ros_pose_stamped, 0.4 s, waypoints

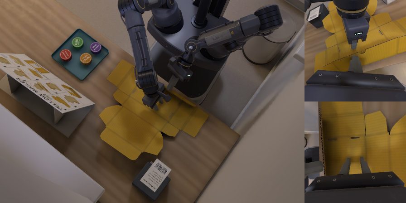R 533 78 17, 1 32 -95, 100 -2 0, 30. L 445 82 55, 70 -2 -71, -36 -87 -33, 0. Base. Camera 1006 247 1513, -30 -13 -95, -53 85 5
right_pose: {position: {x: 0.5329, y: 0.0777, z: 0.0172}, orientation: {x: -0.706, y: -0.690, z: -0.116, w: 0.112}}
right_gripper: {position: 0.0298}
left_pose: {position: {x: 0.4449, y: 0.0820, z: 0.0549}, orientation: {x: -0.895, y: 0.235, z: -0.370, w: 0.088}}
left_gripper: {position: 0.0000}
base: {forward: 0.0000, left: 0.0000, turn_left: 0.000}

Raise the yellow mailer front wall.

right_pose: {position: {x: 0.5327, y: 0.0762, z: 0.0100}, orientation: {x: -0.708, y: -0.689, z: -0.113, w: 0.107}}
right_gripper: {position: 0.0300}
left_pose: {position: {x: 0.4270, y: 0.0837, z: 0.0614}, orientation: {x: -0.918, y: 0.102, z: -0.382, w: 0.035}}
base: {forward: -0.0002, left: 0.0000, turn_left: 0.000}
